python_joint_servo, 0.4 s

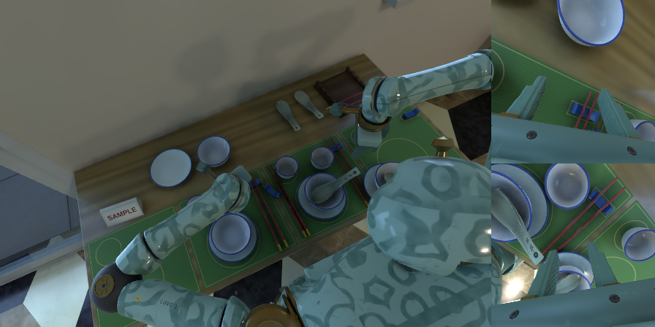R joints 135 45 -99 127 144 -106 57, 436 -167 144, -1 -1 -100, 83 -56 0, 38. L joints 107 57 -87 136 -151 96 68, 529 189 79, 52 -10 -85, 20 -95 24, 69. Torso joints 135. Base. Camera 212 209 784, 44 -10 -89, -40 -91 -9
right.servo_j([2.357, 0.789, -1.730, 2.214, 2.511, -1.855, 1.000])
right.gripper.move(0.038)
left.servo_j([1.859, 0.991, -1.526, 2.372, -2.628, 1.667, 1.194])
left.gripper.move(0.069)
torso.move(0.135)
base.move(0.000, 0.000, 0.000)

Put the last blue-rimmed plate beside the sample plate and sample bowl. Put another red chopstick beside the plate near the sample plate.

right.servo_j([2.375, 0.835, -1.815, 2.134, 2.473, -1.837, 1.174])
left.servo_j([1.794, 1.163, -1.406, 2.364, -2.529, 1.521, 1.286])
